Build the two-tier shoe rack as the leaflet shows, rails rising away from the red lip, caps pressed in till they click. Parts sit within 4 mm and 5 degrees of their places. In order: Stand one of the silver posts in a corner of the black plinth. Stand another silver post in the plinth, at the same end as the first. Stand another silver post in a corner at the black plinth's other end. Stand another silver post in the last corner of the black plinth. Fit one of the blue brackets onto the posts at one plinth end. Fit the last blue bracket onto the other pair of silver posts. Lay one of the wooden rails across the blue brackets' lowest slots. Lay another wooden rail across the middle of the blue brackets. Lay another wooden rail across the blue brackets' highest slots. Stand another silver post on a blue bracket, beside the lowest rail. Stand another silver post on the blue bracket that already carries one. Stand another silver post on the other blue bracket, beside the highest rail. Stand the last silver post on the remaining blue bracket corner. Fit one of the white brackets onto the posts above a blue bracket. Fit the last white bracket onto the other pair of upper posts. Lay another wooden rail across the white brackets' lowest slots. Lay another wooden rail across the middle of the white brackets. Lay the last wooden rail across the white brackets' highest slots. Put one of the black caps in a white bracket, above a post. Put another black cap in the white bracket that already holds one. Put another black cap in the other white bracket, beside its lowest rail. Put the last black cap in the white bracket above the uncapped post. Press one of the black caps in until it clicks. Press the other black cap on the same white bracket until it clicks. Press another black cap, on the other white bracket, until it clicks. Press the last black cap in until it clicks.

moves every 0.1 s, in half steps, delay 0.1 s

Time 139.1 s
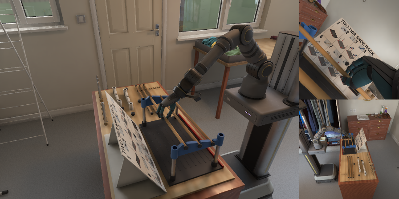C532 R513633421485598491407483466007t513531604i518550604m504550603e602557476

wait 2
Rt500506498i500497499m500498499
R500498500t500501500i500499500m500499500
R500494500t500499500i500501500m500501500
R500486500t500498500i500502500m500502500
R499472503t500498500i500502500m500502500
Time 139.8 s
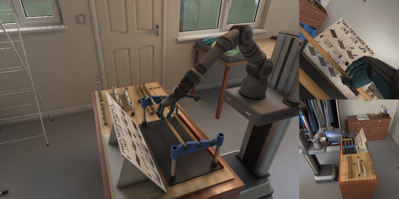C532 R513633421485598491407483466010t513529604i518552604m504552604e602557476

R496458504t500498500i500503500m500503500
R479444521501506502500t500495500i500503500
R460436540501512502500t500494500i501503501m501503501
R436446565501516502500
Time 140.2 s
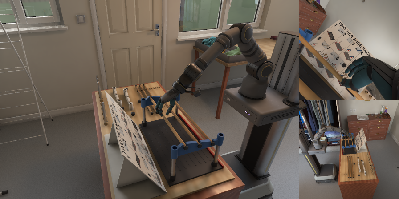C532 R511626423485598491407483468017t513526604i518555604m504555604e602556478

R422464581501520502500m501502501e470520530
R418484583501518502500t500498501i501501501
R425494575502518504500m501501501
R448498553
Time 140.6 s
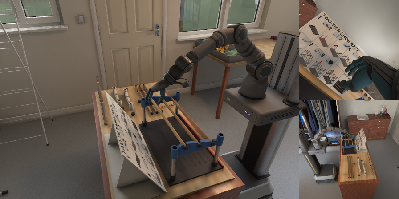C532 R500621434483598493404482477023t513522604i520557605m505557605e599558482

hold
hold
hold
hold
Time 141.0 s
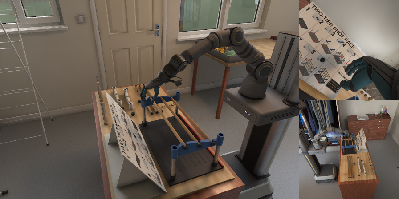C532 R495621439482598495404481480024t513521605i520557606m506557606e596561484

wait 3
R500500500
hold
hold
B501498500
R500498500 B502493500
B505484500
B508475499
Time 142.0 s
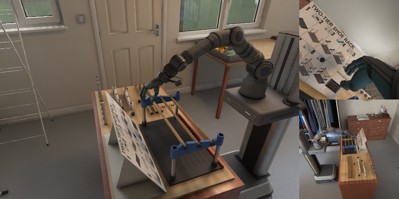C532 R495621439482598495404481480024t513521605i520557606m506557606e596561484

B511466499
B513459499
B515452499
B518446498
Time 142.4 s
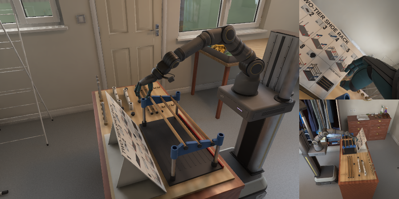C532 R487620450482598495404481481024t513521605i520557606m506557606e588561495

B519440498
B521435498
B522431498
B523429498
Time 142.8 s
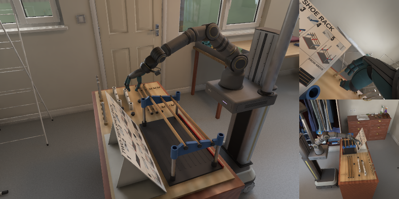C532 R472621471482598495404481481024t513521605i520557606m506557606e574561515

B523427498
B523427498
B523428498
B523430498
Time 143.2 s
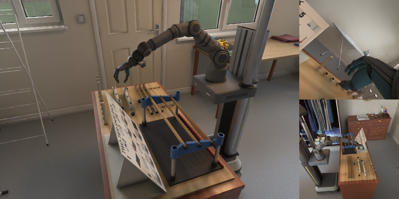C532 R454621497482598495404481482024t513521605i520557606m506557606e556561540

B522433498
R500500500 B520437498
B518442499
B517447499
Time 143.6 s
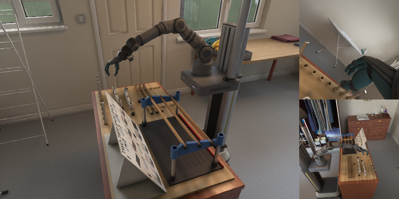C532 R438621522482598495403481482024t513521605i520557606m506557606e540561564

B515454499
B512462499
B509471499
B507479499
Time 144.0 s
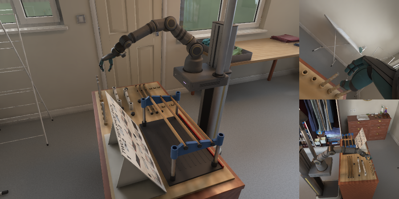C532 R426621539482598495403481482024t513521605i520557606m506557606e528561581

B504487499
hold
hold
hold
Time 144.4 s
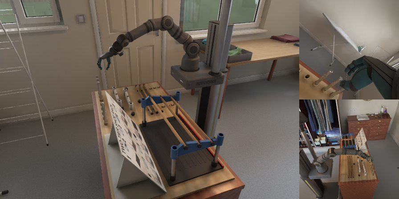C532 R422621545482598495403481483024t513521605i520557606m506557606e525561586

hold
hold
hold
hold
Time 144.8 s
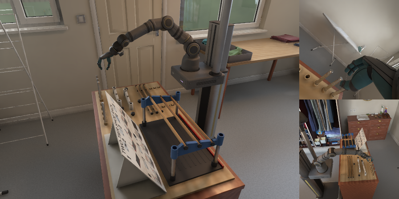C532 R423621544482598495403481483024t513521605i520557606m506557606e525561586

R482510518500504500500t500497500i500503500m500503500
R460520537501508502500t500494500i500506500m500506500
R433536564501514502500
R416544577502518504500
R418544578502518504500
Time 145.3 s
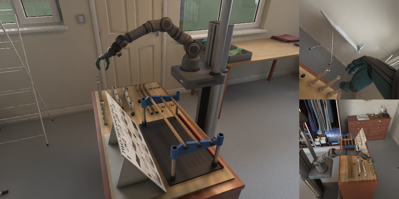C532 R418623548481598496403481486033t513517605i520562606m506562606e522564587

R429538569501516502500
R451526549501512502500
R467516532
R482510518501504502500
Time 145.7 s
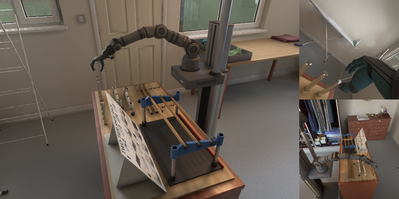C532 R406629559480598498402480494035t512515605i520563606m506563606e515575587

hold
hold
hold
hold
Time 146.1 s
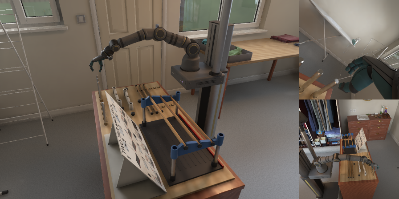C532 R404631562479598499402479496035t512515605i520563606m506563606e514578587

R498532496
R496566493
R496594493
R498598496
R500584500
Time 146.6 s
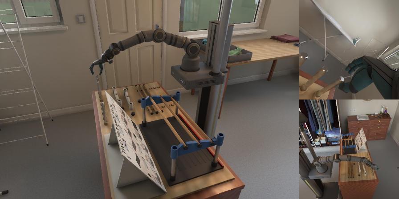C532 R403638561479598499402479496035t512515605i520563606m506563606e513581586

R501562502
R501536502
R500516500
hold
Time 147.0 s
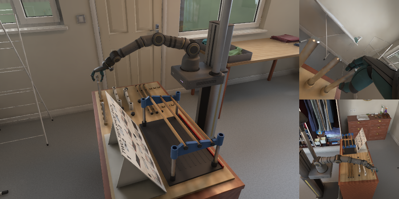C532 R403650561479598499402479496035t512515605i520563606m506563606e511586585

hold
hold
Rt500505500i498498500m498497500
Rt501509499i499495499m498495498
Rt501509499i500495499m498495498
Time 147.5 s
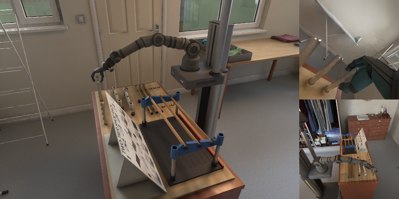C532 R403651561479598499402479496034t513516605i520563606m505563606e511587585

Rt501509499i500495499m499495498
Rt501509499i500495499m500495498
Rt501508498i500495499m500495498
Rt501509498i500495499m500495498
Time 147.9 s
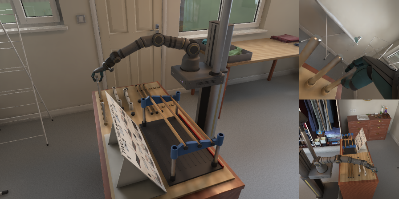C532 R403651561479598499402479496017t514527604i519557605m503556603e511587585

Rt501509498i499495499m500495498
Rt500508498m500495498
Rt499509497
Ri500495498
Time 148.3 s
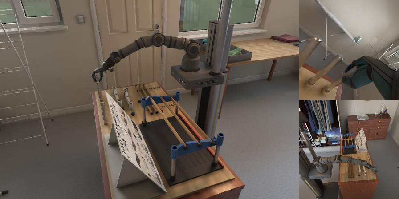C532 R403651561479598499402479496010t515531603i519554604m503553602e511587585

hold
hold
R500492500t500509497
R500484500
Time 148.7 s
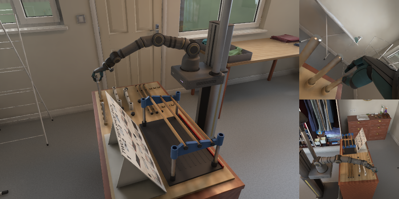C532 R403651561479598499402479496009t514532603i519554604m503553602e511587585

R500466500
R503450501
R519424497500498500500
R541406489500494500500
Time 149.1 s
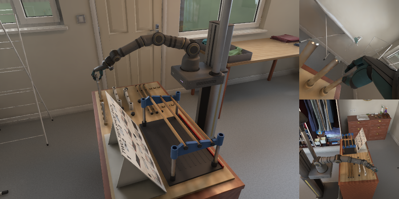C532 R404647561479598499402479496009t514532603i519554604m503553602e512585585

R573402477500490500500
R593416472500490500500e570380510
R580444476500492500500
hold
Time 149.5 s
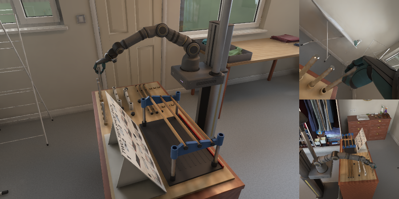C532 R412633558479598498403479492009t514532603i519554604m503552601e519569586

R520490495
hold
hold
hold
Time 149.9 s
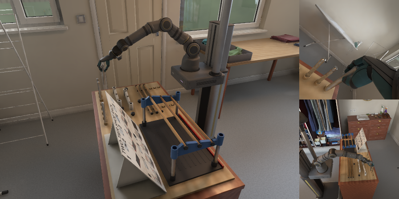C532 R418629556479598498403479490009t514532603i519554604m503552601e523563587

R538482486500496500500
R577466471500492500500
R613450453500488500500
R626448449500486500500
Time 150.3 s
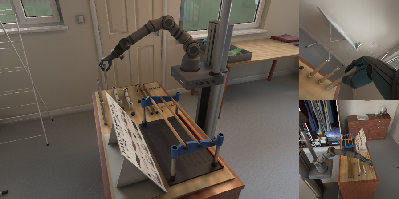C532 R424627553479598497403479488009t514532603i519554604m503552601e526559586

R628450443499486498500
R627452442499486498500
R627454437501488497500
R626454435501488497500
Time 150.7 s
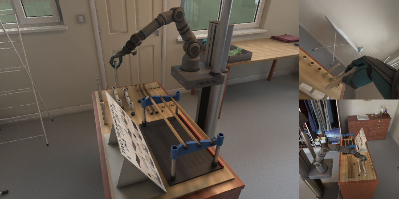C532 R444619544479598496404479481009t514532603i519554604m503552601e542548585

R626456434501486497500
R625458432500486500500
R624460430500486500500
R622460426500486500500
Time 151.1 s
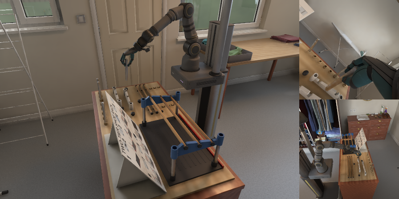C532 R464612534480598494406479474009t514532603i519554604m503552601e556541585

R621462425501486497500
R620462423501486497500
R619464421501486497500
R616464418500486500500
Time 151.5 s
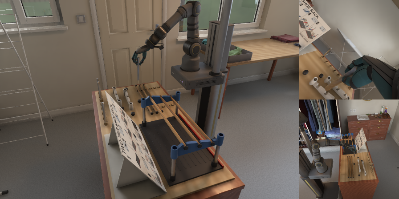C532 R483606522480598493408479467009t514532603i519553604m503552601e568539587

R615464416500486500500
R614466415500486500500
R613466413499488498500
R612468411499488498500
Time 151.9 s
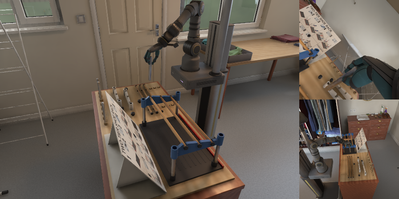C532 R502600508481598492411479460009t514532603i519553604m503552601e574539588

R609470408499486498500
R607472405500486500500
R604476404500486500500
R600480404500488500500
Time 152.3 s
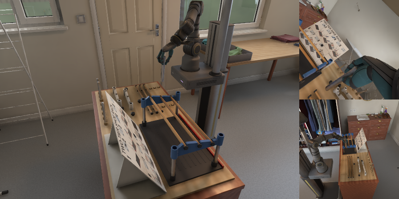C532 R519596493482598491414479454009t514532603i519553604m503552601e573539586

R585486415499488498500
R568492431
R545500451499492498500
R527506469
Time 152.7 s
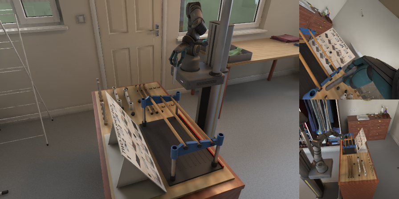C532 R533594480483598490416480449009t514532603i519553604m503552601e567540579

R513506485
hold
hold
R498500501498500501500
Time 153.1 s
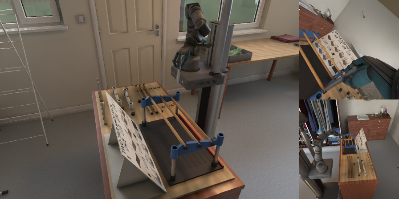C532 R535594477483598490417480448009t514532603i519553604m503552601e565541576

hold
hold
hold
R502520508501500493500
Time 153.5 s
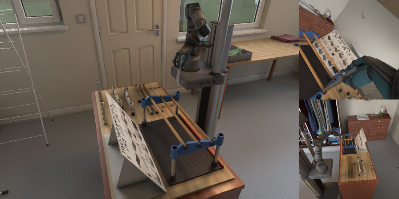C532 R535595477482598489417479448009t514532603i519553604m503552601e565541576

R504542513501500488500
R504556513501500488500
R500554509500500491500
R498542505
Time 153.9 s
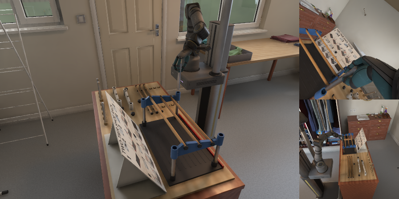C532 R536601478487599489416483448009t514532603i519553604m503552601e565541576

R497530504
hold
hold
hold
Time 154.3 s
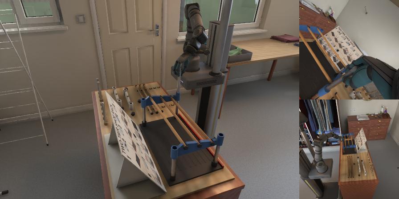C532 R536606478489599489416485448009t514532603i519553604m503552601e564542575

R498500501
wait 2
R498514501
R498528501
R498530501
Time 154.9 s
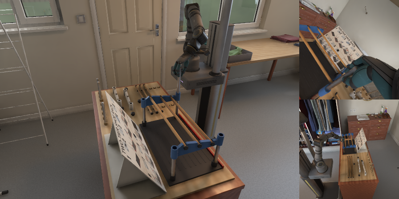C532 R536607478489599489416485448009t514532603i519553604m503552601e564542575

hold
R499506503
hold
hold
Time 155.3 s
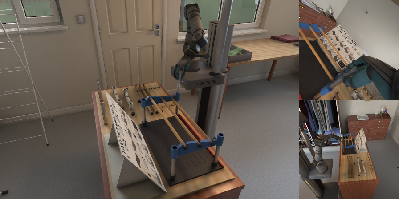C532 R536610478489599489416485448009t514532603i519553604m503552601e563542574

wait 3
R497498504
hold
hold
R496498502
hold
hold
Rt500505498i500498499m500498499
R499496503t499500500i500499500m500499500
R499492503t500499500i500501500m500501500
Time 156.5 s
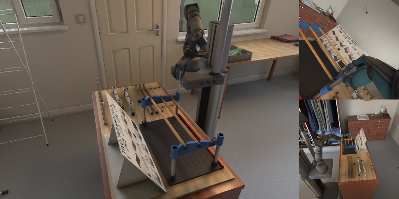C532 R536610478489599489416485448009t514532603i519554604m503552601e563542574

R499484503t500499500i500502500m500502500
R497468504t500498500i500503500m500503500
R496448504t500498500i500503500m500503500
R487422513t500487500i500510501m500510502
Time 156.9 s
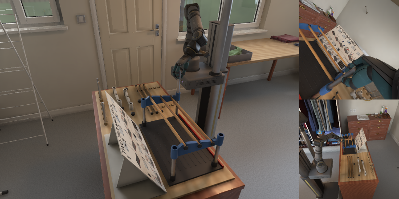C532 R536608478489599489416485448013t514529604i520556604m503554602e564542574

R473408527500502500500t499486501m501511503
R445424552500504500500t499488500m502508502
R419454576501506502500t499493500m502503501
R398486591501506502500i500500501
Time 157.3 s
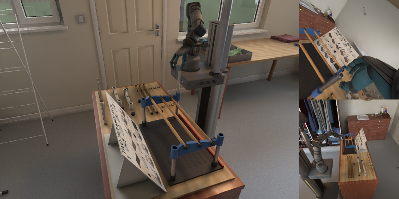C532 R533596481489599489416485448036t513517604i520565605m504565604e568540580

R387504596501508502500i500500501m501500501
R381514594501508502500
R381520592501508502500
R379524589501508502500
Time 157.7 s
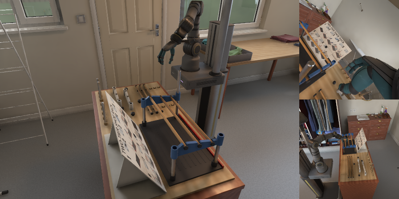C532 R517595496487599490414484452039t512513604i520565606m505566605e573539587

R378528587499508503500
R376530583499508503500
R373532583
R372532579501508502500
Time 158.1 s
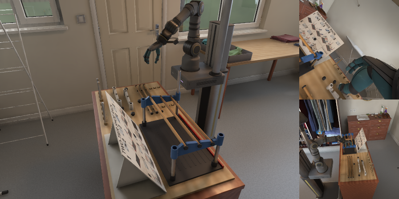C532 R498599509486599491412483455039t512513604i520565606m505565605e573539588

R371534577501508502500
R371536573501508502500
R370538571499508503500
R368538567499508503500
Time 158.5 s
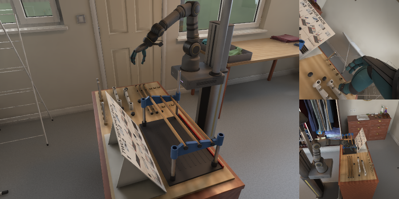C532 R478604521485599491411483458039t512513604i520565606m505565605e565539586

R367540566499508503500
R368540563501508502500
R367542561501506502500
R367542557499506503500
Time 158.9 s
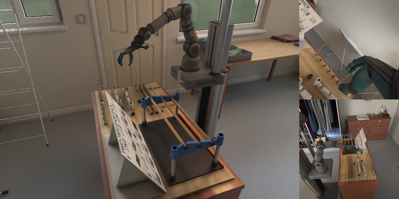C532 R457610531484598492409482462039t512513604i520565606m505565605e551543585

R366544555500506504500e396558511
R365546551500508504500e396570511
R365548547500508504500
R365550542499508503500
